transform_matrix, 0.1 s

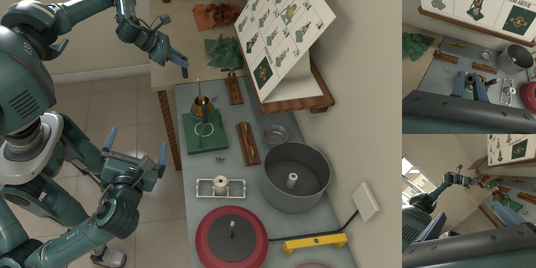R 454 -146 404, -8 98 -16, 91 0 -43, 110. L 497 245 324, 69 19 -69, 27 -96 0, 18. Base. Camera 679 -549 965, -11 61 -79, 99 11 -6
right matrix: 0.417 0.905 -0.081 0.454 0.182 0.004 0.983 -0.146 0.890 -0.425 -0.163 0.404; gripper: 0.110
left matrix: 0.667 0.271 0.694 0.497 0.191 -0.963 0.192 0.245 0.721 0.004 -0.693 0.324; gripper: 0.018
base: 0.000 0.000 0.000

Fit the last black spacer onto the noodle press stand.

right matrix: 0.418 0.905 -0.081 0.454 0.182 0.004 0.983 -0.146 0.890 -0.425 -0.163 0.404
left matrix: 0.666 0.263 0.699 0.521 0.179 -0.965 0.192 0.252 0.724 -0.002 -0.689 0.323; gripper: 0.000
